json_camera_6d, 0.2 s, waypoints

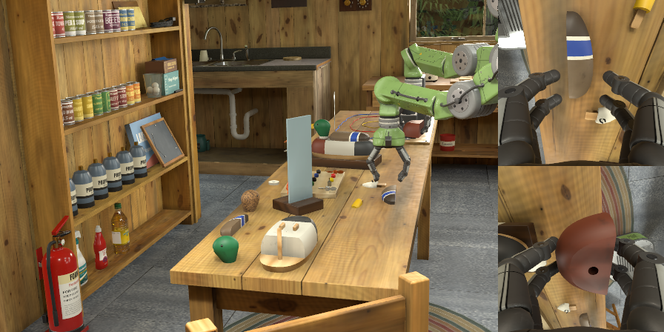R 577 -130 2352, 4 97 23, 92 6 -40, 55, tips 19 -34 146, 18 36 146, -18 36 146, -18 -35 146. L 421 29 2006, 5 97 23, -97 -1 25, 54, tips 19 35 146, 18 -34 146, -18 -34 146, -18 35 147. Base. Camera 1375, -4 -97 -23
{"right": {"position": [0.577, -0.130, 2.352], "rotation": [0.401, -0.228, 0.887, 0.915, 0.056, -0.399], "gripper": 0.055, "thumb": [0.019, -0.034, 0.146], "index": [0.018, 0.036, 0.146], "middle": [-0.018, 0.036, 0.146], "ring": [-0.018, -0.035, 0.146]}, "left": {"position": [0.421, 0.029, 2.006], "rotation": [-0.243, 0.239, -0.940, -0.969, -0.015, 0.247], "gripper": 0.054, "thumb": [0.019, 0.035, 0.146], "index": [0.018, -0.034, 0.146], "middle": [-0.018, -0.034, 0.146], "ring": [-0.018, 0.035, 0.147]}, "base": [0.000, 0.000, 0.000]}

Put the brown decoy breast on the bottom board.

{"right": {"position": [0.577, -0.130, 2.351], "rotation": [0.401, -0.228, 0.887, 0.915, 0.056, -0.399], "gripper": 0.040, "thumb": [0.018, -0.003, 0.135], "index": [0.018, -0.010, 0.128], "middle": [-0.018, -0.010, 0.128], "ring": [-0.018, 0.008, 0.129]}, "left": {"position": [0.422, 0.041, 2.010], "rotation": [-0.243, 0.239, -0.940, -0.969, -0.015, 0.246], "gripper": 0.054, "thumb": [0.019, 0.035, 0.147], "index": [0.018, -0.035, 0.147], "middle": [-0.018, -0.035, 0.146], "ring": [-0.018, 0.035, 0.147]}, "base": [0.000, 0.000, 0.000]}
